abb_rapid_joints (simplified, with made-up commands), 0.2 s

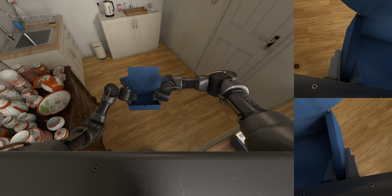R joints 71 15 -101 92 -65 -47 160, 562 -94 930, 48 0 -88, 3 -100 1, 9. L joints 28 6 -22 91 -84 -85 109, 557 131 923, 45 1 -89, 6 -100 2, 10. Torso joints 896. Base. Head 0 56. Camera 122 1 1580, 56 0 -83, 0 -100 0
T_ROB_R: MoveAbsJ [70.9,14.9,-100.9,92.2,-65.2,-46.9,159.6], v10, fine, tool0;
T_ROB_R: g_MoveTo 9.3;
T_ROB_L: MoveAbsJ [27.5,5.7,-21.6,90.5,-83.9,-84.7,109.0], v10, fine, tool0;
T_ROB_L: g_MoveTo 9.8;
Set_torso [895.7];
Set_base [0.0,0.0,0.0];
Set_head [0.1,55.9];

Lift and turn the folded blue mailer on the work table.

T_ROB_R: MoveAbsJ [70.9,15.0,-100.8,92.3,-65.2,-46.4,159.7], v150, fine, tool0;
T_ROB_R: g_MoveTo 7.0;
T_ROB_L: MoveAbsJ [27.6,5.8,-22.2,90.8,-83.1,-84.9,109.2], v150, fine, tool0;
T_ROB_L: g_MoveTo 8.3;
Set_base [0.0,0.0,2.9];
